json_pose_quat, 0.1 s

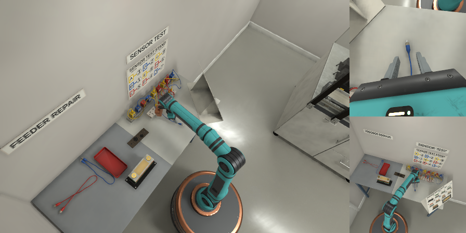R 612 -173 66, -40 -23 -89, -45 89 -2, 44. Camera 302 538 1339, 22 -48 -85, -77 -62 15
{"arm": {"position": [0.612, -0.173, 0.066], "rotation": [0.228, 0.220, -0.946, 0.066], "gripper": 0.044}}

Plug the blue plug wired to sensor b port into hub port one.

{"arm": {"position": [0.608, -0.175, 0.053], "rotation": [0.242, 0.222, -0.943, 0.057]}}
